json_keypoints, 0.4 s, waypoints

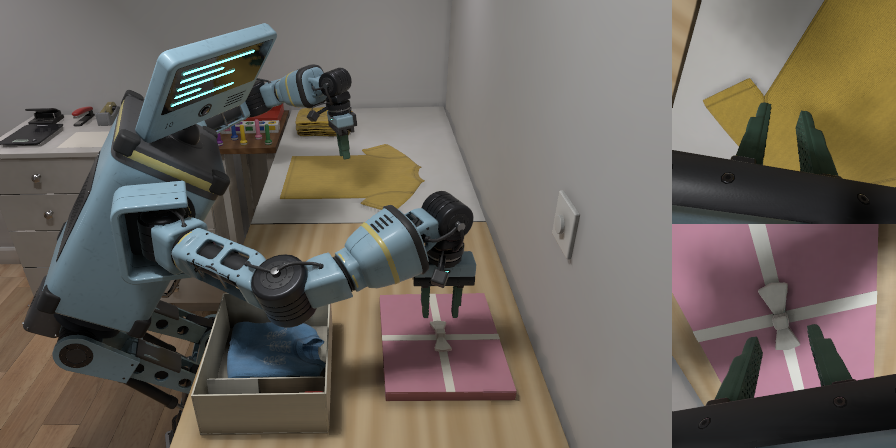R 575 -518 890, -1 0 -100, -96 30 0, 45. L 590 182 940, 7 -10 -99, 0 100 -10, 26. Base. Camera 179 -1295 1581, 21 84 -50, 96 -27 -4
{"right": {"points": [575.8, -517.1, 1010.4, 606.3, -527.3, 890.3, 544.1, -508.0, 890.5]}, "left": {"points": [581.5, 193.5, 1059.6, 589.5, 204.5, 938.2, 589.8, 158.8, 942.8]}, "base": [0.0, 0.0, 0.000]}

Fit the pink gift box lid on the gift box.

{"right": {"points": [577.0, -518.4, 982.1, 605.5, -528.1, 862.3, 549.2, -510.1, 862.0]}, "left": {"points": [581.7, 193.4, 1059.5, 589.7, 204.4, 938.1, 589.9, 158.7, 942.7]}}
